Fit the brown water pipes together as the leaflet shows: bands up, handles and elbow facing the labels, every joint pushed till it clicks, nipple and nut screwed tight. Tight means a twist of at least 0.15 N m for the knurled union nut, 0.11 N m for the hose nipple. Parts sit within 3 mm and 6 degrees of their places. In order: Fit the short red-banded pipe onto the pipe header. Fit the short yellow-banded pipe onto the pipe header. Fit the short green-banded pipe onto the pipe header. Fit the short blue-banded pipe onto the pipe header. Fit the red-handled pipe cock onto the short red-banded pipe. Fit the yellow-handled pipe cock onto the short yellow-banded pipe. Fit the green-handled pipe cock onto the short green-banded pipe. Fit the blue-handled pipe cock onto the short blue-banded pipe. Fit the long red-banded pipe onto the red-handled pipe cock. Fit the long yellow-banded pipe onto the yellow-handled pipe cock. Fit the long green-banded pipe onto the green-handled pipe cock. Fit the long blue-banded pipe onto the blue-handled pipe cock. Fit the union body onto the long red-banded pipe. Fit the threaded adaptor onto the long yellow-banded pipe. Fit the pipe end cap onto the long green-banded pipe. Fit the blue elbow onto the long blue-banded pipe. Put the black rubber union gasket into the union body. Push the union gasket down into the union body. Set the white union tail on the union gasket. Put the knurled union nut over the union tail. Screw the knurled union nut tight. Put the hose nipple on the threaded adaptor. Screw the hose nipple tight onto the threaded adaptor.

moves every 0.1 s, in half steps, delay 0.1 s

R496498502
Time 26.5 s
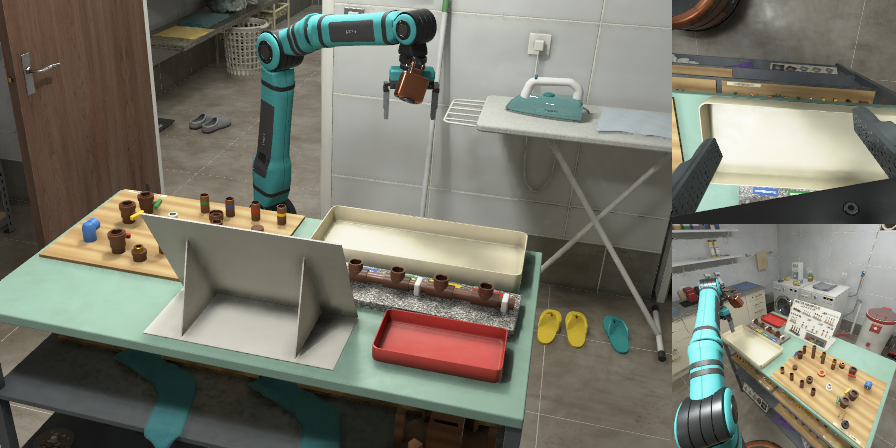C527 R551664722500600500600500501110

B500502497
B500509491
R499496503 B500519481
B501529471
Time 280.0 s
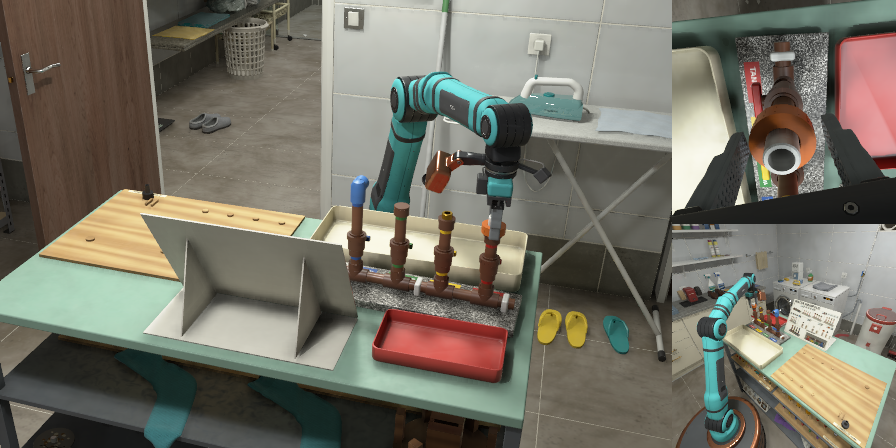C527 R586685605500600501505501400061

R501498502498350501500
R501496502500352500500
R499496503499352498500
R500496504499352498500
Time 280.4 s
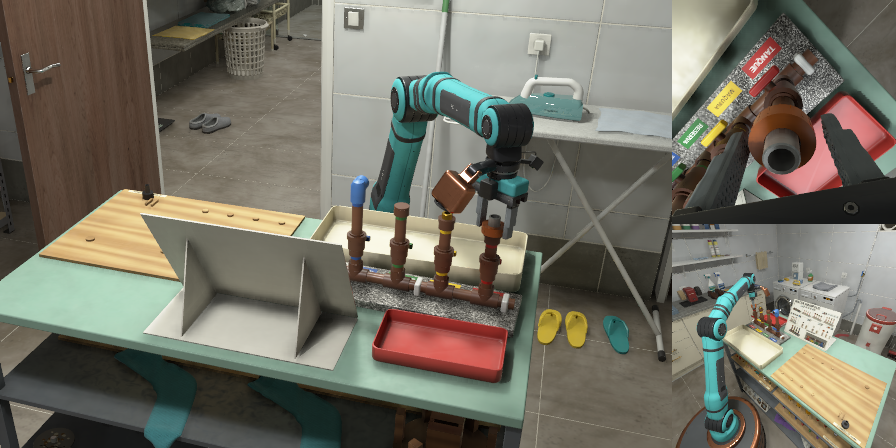C527 R586685605499600501577501436061

R500496504499352498500
R500496504499350498500
R499498503500350500500
R499498503500350500500
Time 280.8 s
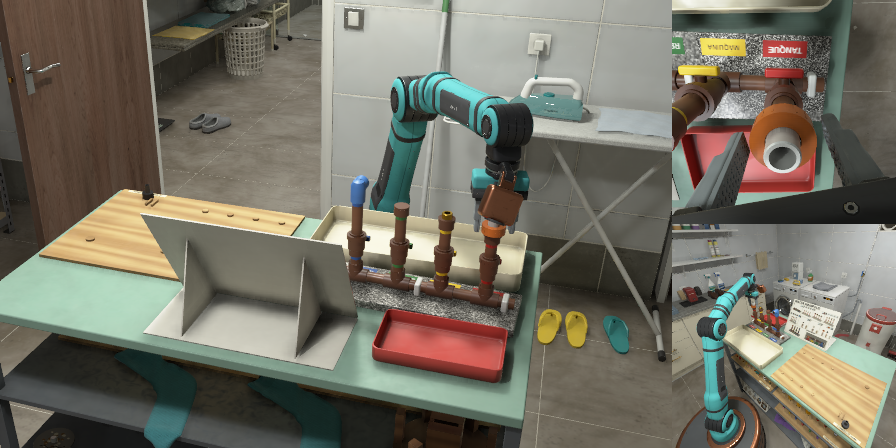C527 R586685605500600500599500513061

R499496503499352498500
R499496503499352498500
R499496503499352498500
R499498503500352500500
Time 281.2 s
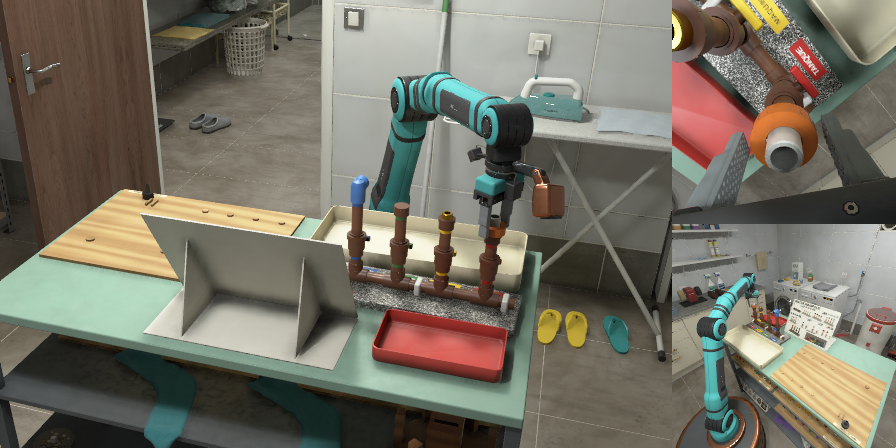C527 R586685605500600500557500582061

R502498504500352500500
R502498504500352500500
R502496504500350500500
R499496503500350500500
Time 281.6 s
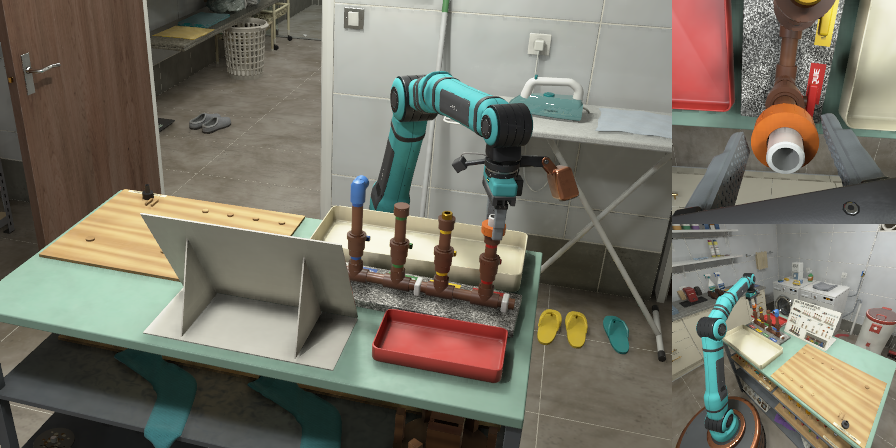C527 R586685605500600499479501598061

R499496503503350501500
R499498503503352501500
R499498503501352502500
R501498502500368500500
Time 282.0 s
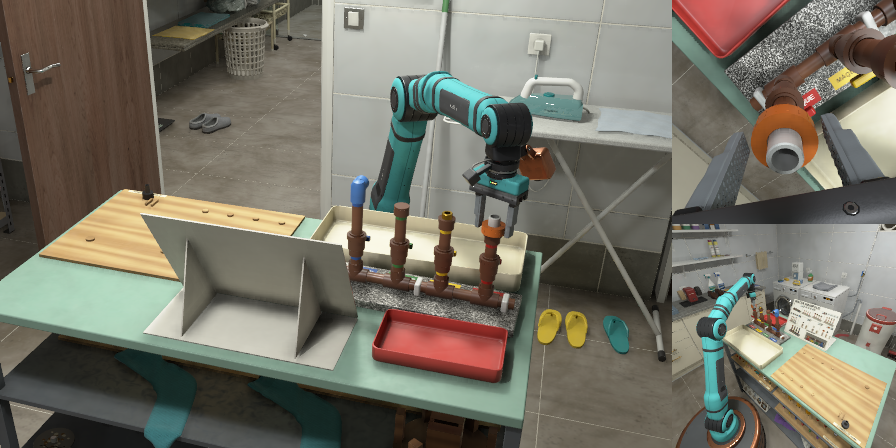C527 R586685605500600500414500550061

R500496504500410500500
hold
hold
R501496502500498500460
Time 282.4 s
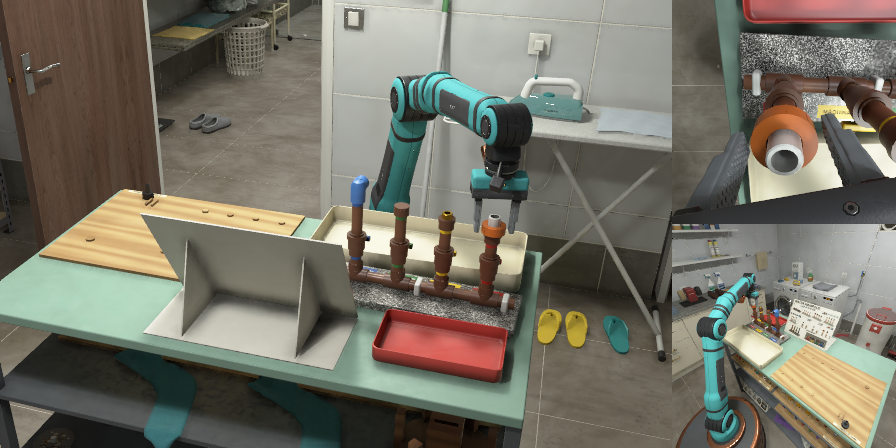C527 R586685605500600500400500503061

R501496502500500500460
R501496502500500500460
R499496503500500500490
R500498504498518501490
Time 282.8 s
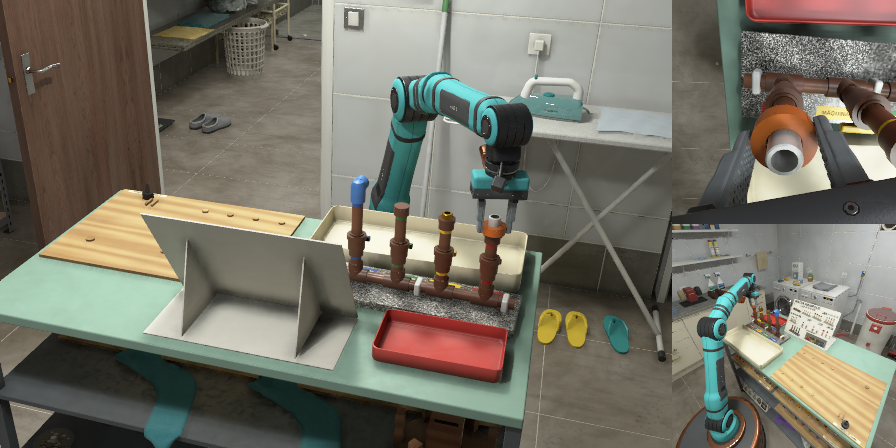C527 R586685605500600500400500503048

R500498504498560501490
R500498504498604501500
R499498503500634500500
R499498503500644500500
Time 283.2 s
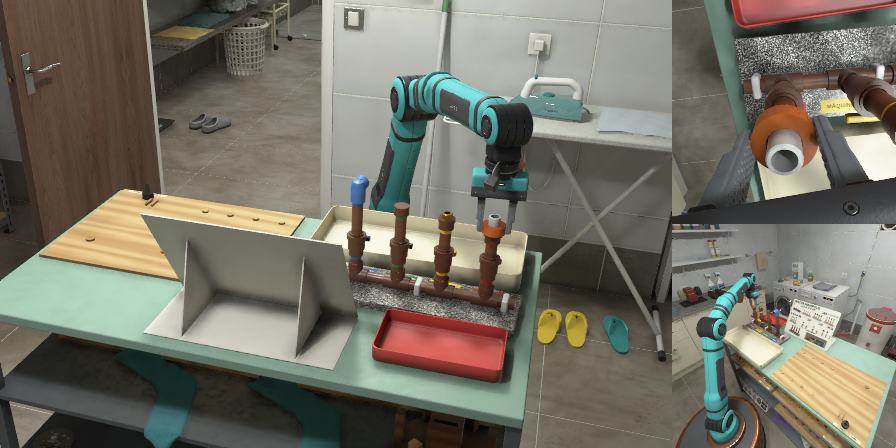C527 R586685605500600500407500536048

R499498503500648500500
R499498503500648500500
R502498504500648500500
R502498504500648500500
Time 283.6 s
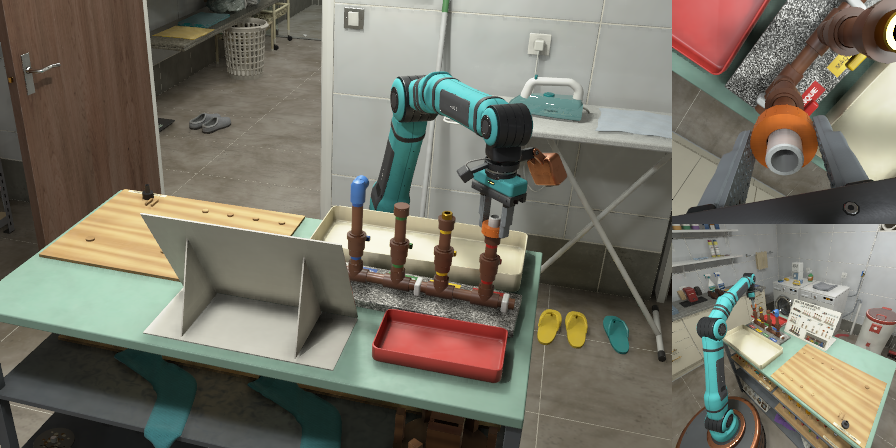C527 R586685605500600500463500593048

R502498504500648500500
R502498504500650500500
R501498502500650500500
R501498502500650500500
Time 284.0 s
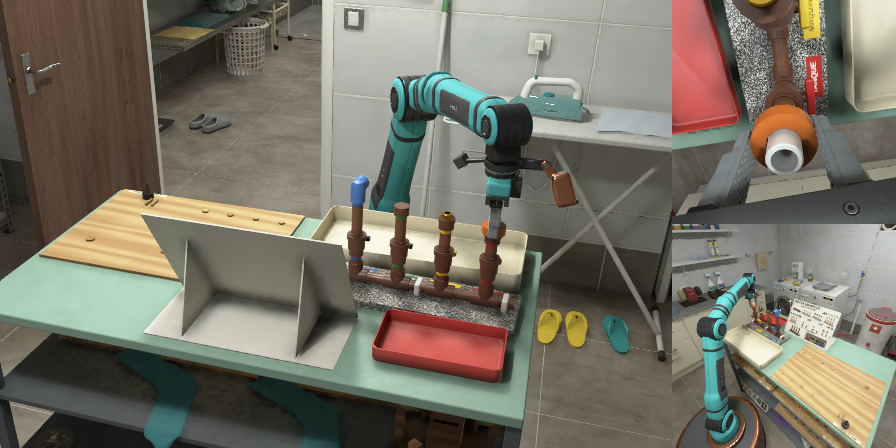C527 R586685605500600500543500590048

R501498502500648500500
R501498502500648500500
R501498502500648500500
R501498502498650501500
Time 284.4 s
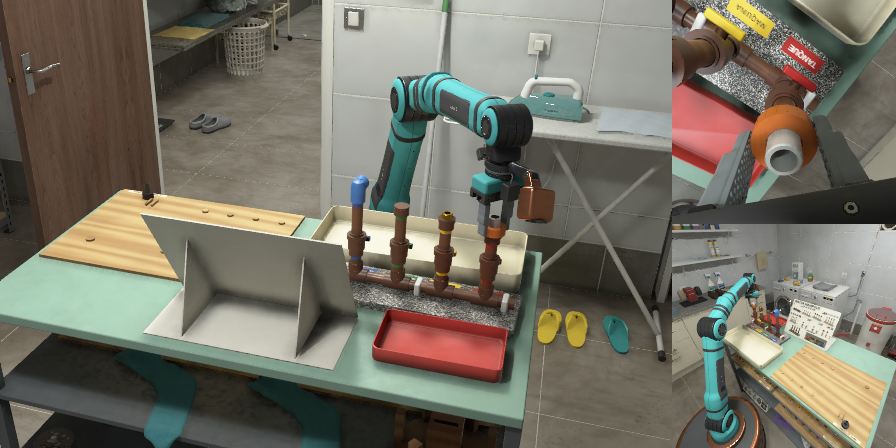C527 R586685605500600501595500530048

R501498502498650501500
R501498502498650501500
R501498502497648499500
R501498502497648499500
